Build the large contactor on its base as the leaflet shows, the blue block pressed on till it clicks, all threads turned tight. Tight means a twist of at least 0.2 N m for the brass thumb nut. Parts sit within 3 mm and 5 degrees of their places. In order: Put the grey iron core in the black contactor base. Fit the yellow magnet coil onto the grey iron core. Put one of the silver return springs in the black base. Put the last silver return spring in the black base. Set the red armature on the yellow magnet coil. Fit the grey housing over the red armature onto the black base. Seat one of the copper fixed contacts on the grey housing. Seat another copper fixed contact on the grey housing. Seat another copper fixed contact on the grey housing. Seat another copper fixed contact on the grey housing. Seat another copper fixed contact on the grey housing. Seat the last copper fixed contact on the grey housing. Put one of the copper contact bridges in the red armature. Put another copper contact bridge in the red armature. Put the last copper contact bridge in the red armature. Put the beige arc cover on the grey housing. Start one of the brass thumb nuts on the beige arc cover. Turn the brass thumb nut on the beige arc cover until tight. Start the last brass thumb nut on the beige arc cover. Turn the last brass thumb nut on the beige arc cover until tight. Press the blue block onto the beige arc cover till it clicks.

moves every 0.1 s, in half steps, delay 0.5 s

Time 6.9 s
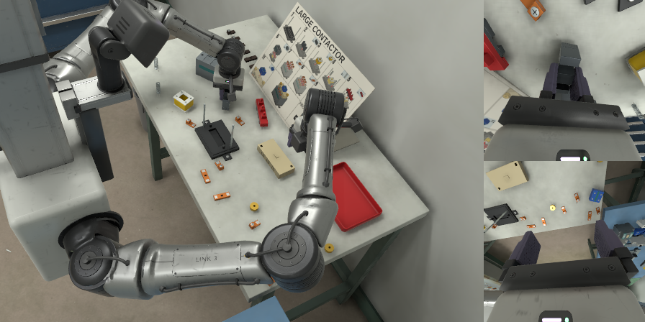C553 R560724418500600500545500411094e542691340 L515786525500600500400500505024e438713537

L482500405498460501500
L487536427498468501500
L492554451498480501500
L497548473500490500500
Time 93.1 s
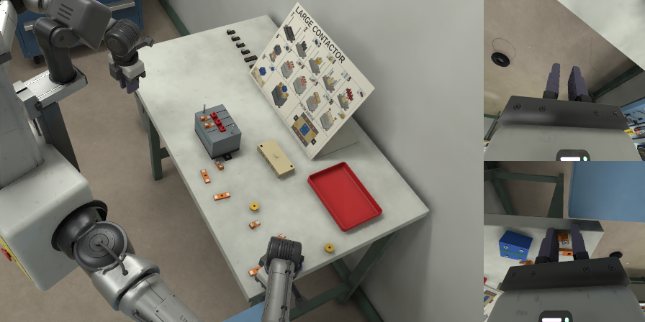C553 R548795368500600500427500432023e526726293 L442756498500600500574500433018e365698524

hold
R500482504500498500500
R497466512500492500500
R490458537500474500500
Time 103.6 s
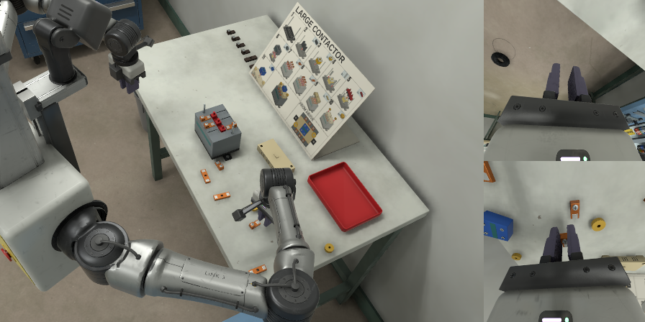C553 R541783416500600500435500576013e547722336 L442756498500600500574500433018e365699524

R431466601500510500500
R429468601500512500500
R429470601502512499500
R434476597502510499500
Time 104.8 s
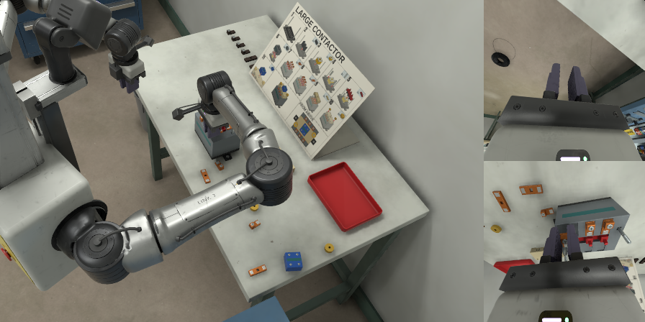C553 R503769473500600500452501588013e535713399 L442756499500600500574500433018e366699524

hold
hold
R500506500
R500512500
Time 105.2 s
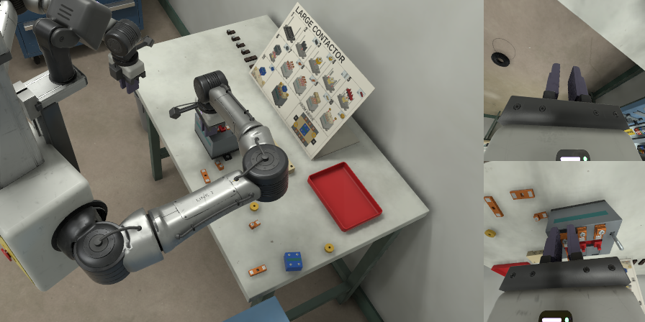C553 R502771475500600500453500588013e535715401 L442756498500600500574500433018e365699524

R500516500
R500512500
R500508500
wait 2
R500502500500500500510
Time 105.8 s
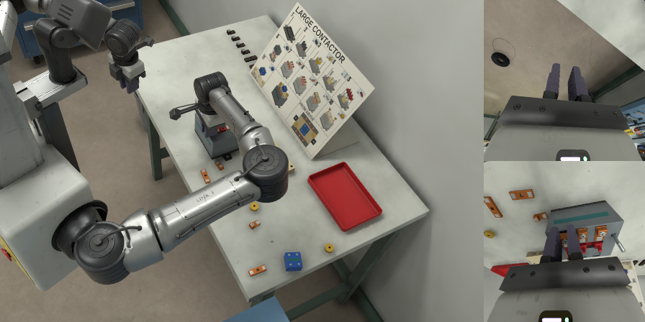C553 R502773475500600500453500588013e535716401 L442756498500600500574500433018e365699524

R500502500500500500505
hold
hold
hold
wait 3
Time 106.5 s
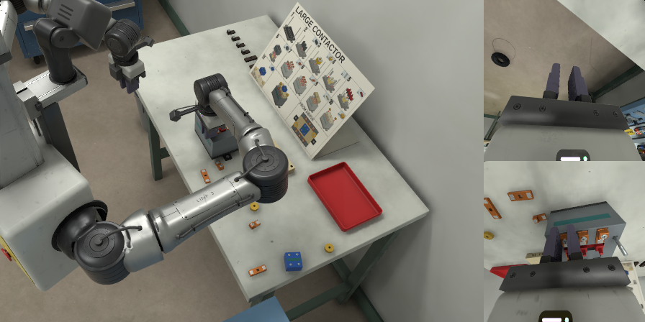C553 R502774475500600500453500588013e535716401 L442756498500600500574500433018e365699524

R501482497
R505468491500498500508
R517466470
R529478443500496500500
R541502416500494500500e540498417
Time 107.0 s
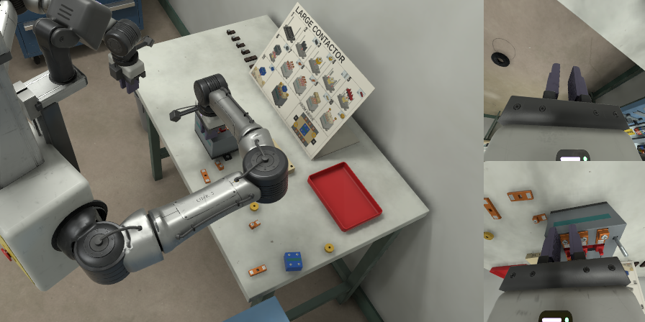C553 R502774475500600500453500588018e535716401 L442756498500600500574500433018e365699524

R550522401500492500500e541504401
R555534392498492501500
R555536392498492501500
R553536393498494501500
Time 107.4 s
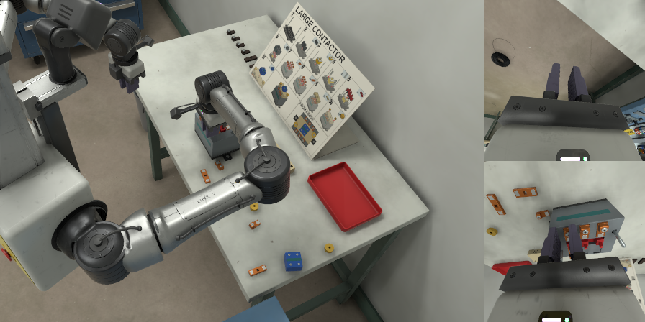C553 R504769471500600500452500588019e538713394 L442756499500600500574500433018e365699524

R554538395500494500500
R554536395500492500500e510516380
R554536395500492500500e502512381
R552534400500492500500e494514393
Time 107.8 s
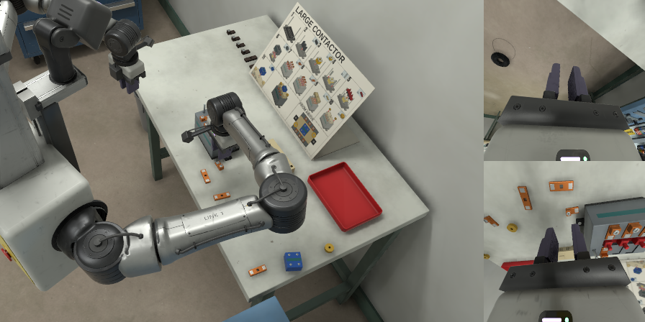C553 R514773451500600500447500585026e546716373 L442756498500600500574500433018e365699524

R547534409498494501500
R535532432498496501500
R524528455
R511522475499498498500
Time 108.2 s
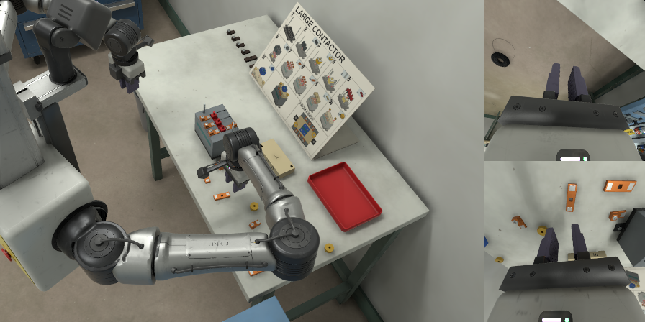C553 R525781429500600501443500582026e548720348 L442756498500600500574500433018e365699524

R504516489
hold
hold
R501500502
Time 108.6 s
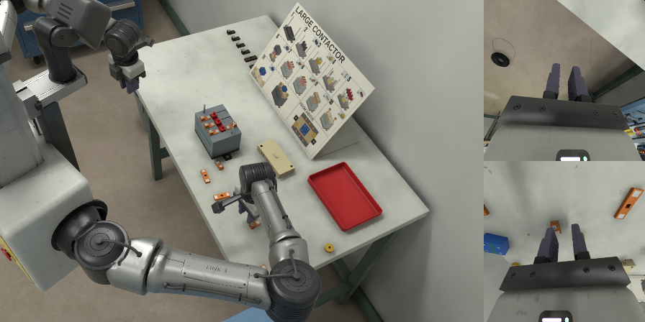C553 R534787412500600500440500580026e546723332 L442756498500600500574500433018e365698524

hold
R500500500
hold
R500506500
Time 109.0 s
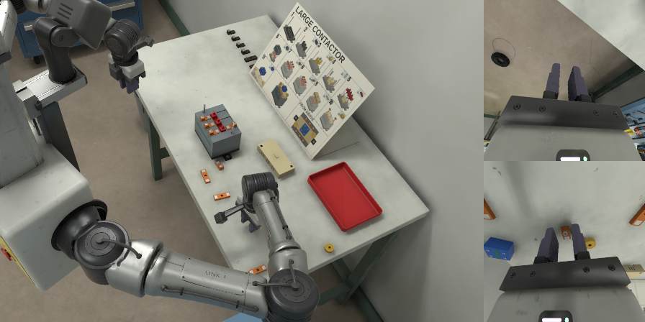C553 R535790410501600500439500579026e545724331 L442756498500600500574500433018e365698524

R500520500
R498528501
R498524501
R500512500
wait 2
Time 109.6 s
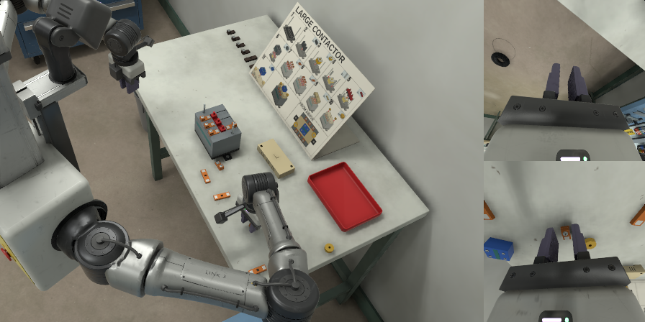C553 R535792410501600500439500579026e546724332 L442756498500600500574500433018e366698524

R500502500500500500481
hold
hold
hold
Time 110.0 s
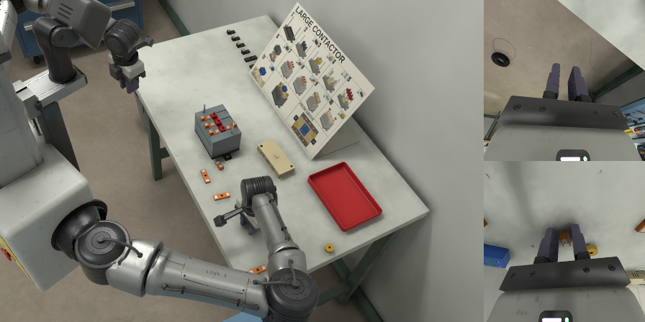C553 R534795410501600500439500579026e546726332 L442756498500600500574500433018e366698524

hold
hold
hold
hold
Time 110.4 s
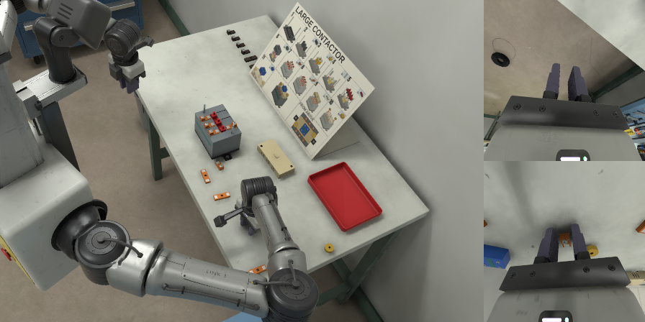C553 R534795410501600500439500579019e546726332 L442756498500600500574500433018e366698524

R499482503500504500500
R498464510500512500500
R494454527500528500500
R491458543500546500500e506480539
R486462557500560500500e509480555
R485466564500566500500e509482560
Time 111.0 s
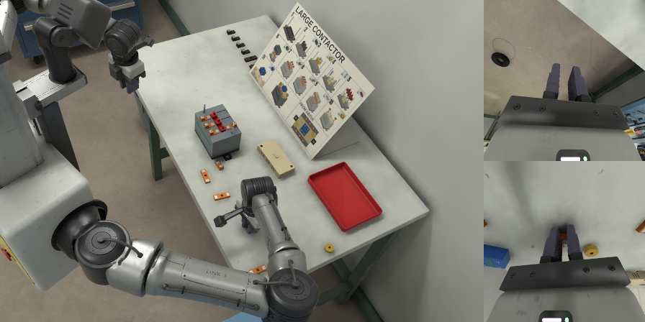C553 R534795410500600500439500579013e546726332 L442756498500600500574500433018e366698524

R485468566500568500500e506486567
R485468566500570500500e504486564
R485468566502570499500e502488563
R485468566502568499500e499482562
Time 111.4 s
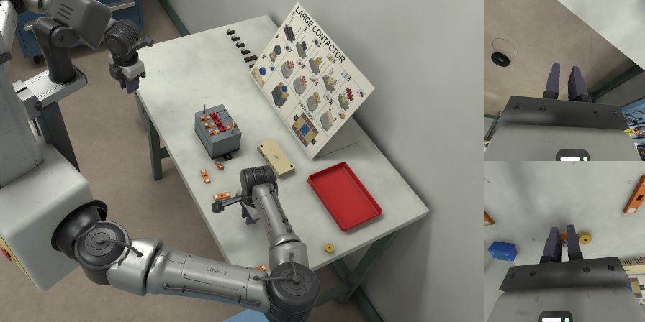C553 R533786416501600500460500592013e547722339 L442756498500600500574500433018e365698524

R485468566500568500500
R485468564501570502500
R485466564501570502500
R485468564500570500500
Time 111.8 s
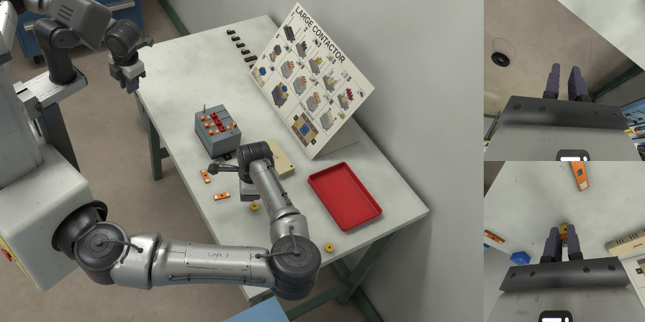C553 R530780429500600500508500600013e548719353 L442756498500600500574500433018e366698524

R485470564500568500500e485478566
R485468566502568499500
R485466566502570499500
R485468566500570500500
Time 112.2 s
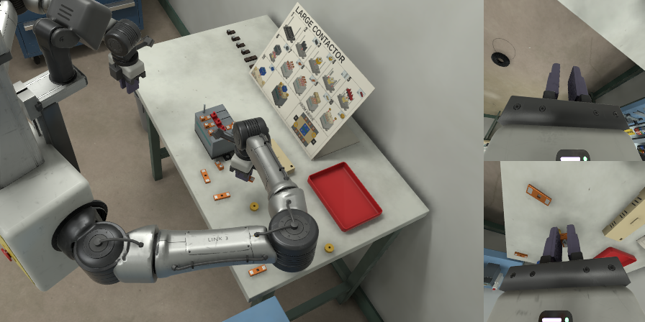C553 R527773443500600500555500584013e547716366 L442756498500600500574500433018e365699524

R485472564500570500500
R485474564500570500500e473480562
R485482564500570500500e470480561
R485488566502570499500
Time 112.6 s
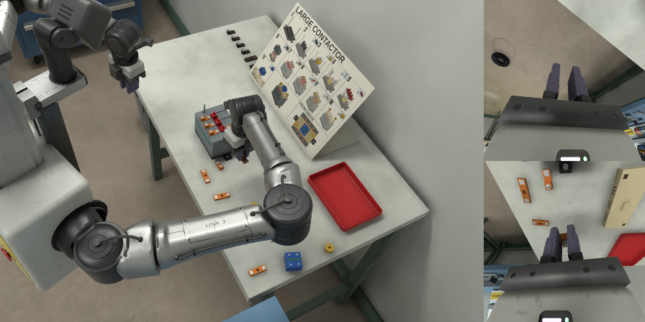C553 R524766456500600500588500548013e544712379 L442756498500600500574500433018e365699524

R485498566502568499500
R485504564500568500500
R485512564500570500500
R485520564502570499500e461508561
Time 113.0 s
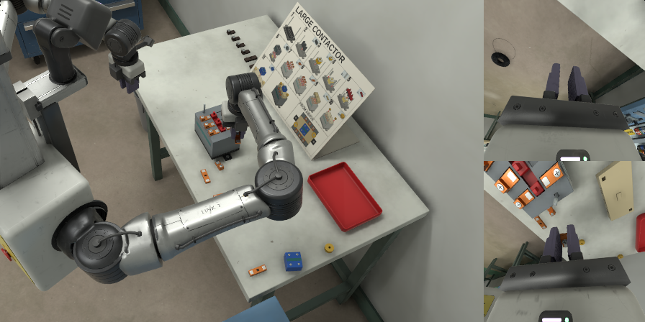C553 R521761470500600500600500500013e538708392 L442756498500600500574500433018e365699524

R486528563502566499500e460510557
R486530557502560499500
R489534544500550500500
R492534532500536500500
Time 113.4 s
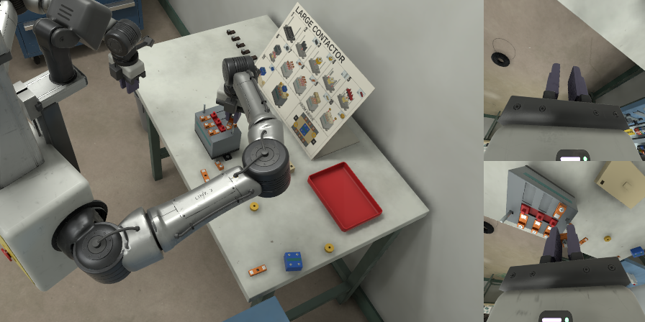C553 R518760483500600500588500453013e531709404 L442756498500600500574500433018e365699524

R497528517500518500500
R499520507502506499500
hold
R502502499500500500500
